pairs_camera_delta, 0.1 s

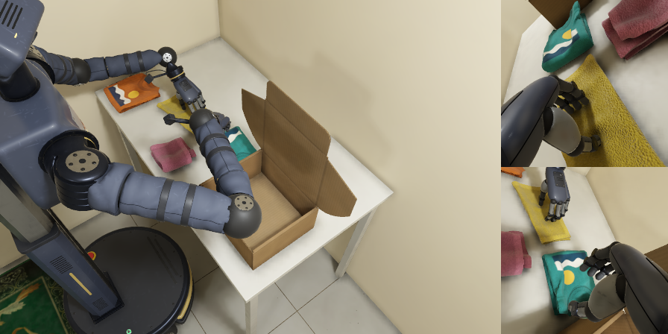R -121 -89 1267, 0 58 81, 16 -80 57, 50, tips 15 14 125, 21 79 126, 4 79 126, -12 80 122, -27 82 109. L -236 -213 1554, 1 59 81, -70 -57 42, 51, tips 15 -12 124, 21 -78 125, 4 -78 125, -12 -78 122, -28 -81 110. Base. Camera 1933, 0 -59 -81

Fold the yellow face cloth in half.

R: position x=+0 y=+0 z=+1 grip=+1 thumb thumb_x=+0 thumb_y=-1 thumb_z=+0 index index_x=+0 index_y=+0 index_z=+0 middle middle_x=+0 middle_y=+0 middle_z=+0 ring ring_x=+0 ring_y=+0 ring_z=+0 little little_x=+0 little_y=+0 little_z=+0 | L: position x=-1 y=+2 z=+3 rotation rx=+0.0 ry=-0.2 rz=+0.2 grip=-9 thumb thumb_x=+0 thumb_y=-5 thumb_z=+0 index index_x=+0 index_y=+5 index_z=+0 middle middle_x=+0 middle_y=+5 middle_z=+0 ring ring_x=+0 ring_y=+5 ring_z=+0 little little_x=+0 little_y=+3 little_z=+0 | base forward=+0 left=+0 turn_left=+0.0
